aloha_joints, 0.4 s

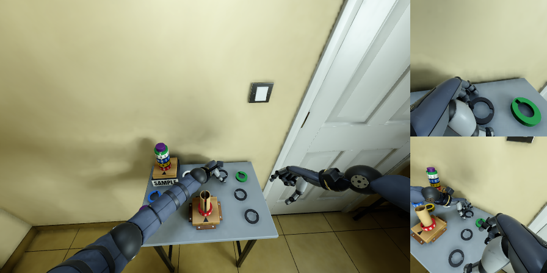R joints 20 90 -43 120 101 -27 14, 423 -288 185, -11 49 -87, 98 21 0, 51, tips 15 2 125, 15 92 125, 6 44 74, -10 40 66, -22 39 59. L joints 37 -1 -52 56 16 -33 68, 629 -119 13, 6 -62 -78, -100 -9 0, 51, tips 17 -2 124, 15 -91 125, 6 -44 74, -10 -40 66, -22 -39 60. Torso joints 744. Base. Camera 134 -5 685, 76 -4 -64, -6 -100 0
[0.653, -0.023, -0.908, 0.982, 0.281, -0.570, 1.185, 0.53, 0.017, -0.002, 0.124, 0.015, -0.091, 0.125, 0.006, -0.044, 0.074, -0.010, -0.040, 0.066, -0.022, -0.039, 0.060, 0.343, 1.571, -0.748, 2.092, 1.757, -0.463, 0.240, 0.53, 0.015, 0.002, 0.125, 0.015, 0.092, 0.125, 0.006, 0.044, 0.074, -0.010, 0.040, 0.066, -0.022, 0.039, 0.059, 0.744, 0.000, 0.000, 0.000]

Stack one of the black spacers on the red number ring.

[0.652, -0.020, -0.905, 0.998, 0.277, -0.587, 1.187, 0.28, 0.015, -0.017, 0.124, 0.015, -0.072, 0.125, 0.006, -0.044, 0.074, -0.010, -0.040, 0.066, -0.021, -0.039, 0.060, 0.343, 1.572, -0.748, 2.093, 1.759, -0.462, 0.239, 0.53, 0.015, 0.002, 0.125, 0.015, 0.092, 0.125, 0.006, 0.044, 0.074, -0.010, 0.040, 0.066, -0.022, 0.039, 0.059, 0.744, 0.000, 0.000, 0.000]
